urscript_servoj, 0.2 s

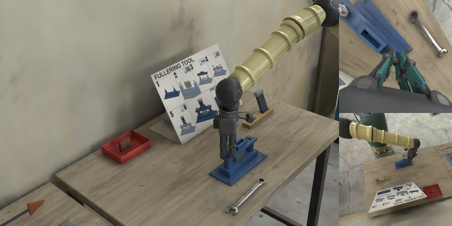R joints 130 5 57 93 -47 -67 52, 683 167 106, 0 0 -100, -25 97 0, 13. Torso joints 456. Base. Camera 223 1330 988, 44 -74 -50, -87 -48 -5
servoj([2.2738, 0.0841, 0.9995, 1.6204, -0.8169, -1.1623, 0.9052])
rq_move(226)
set_torso([0.456])
set_base([0.000, 0.000, 0.0000])

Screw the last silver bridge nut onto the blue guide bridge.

servoj([2.3066, 0.0655, 0.9588, 1.6220, -0.7736, -1.1272, 1.0937])
rq_move(238)
set_torso([0.455])
set_base([0.000, 0.000, 0.0001])
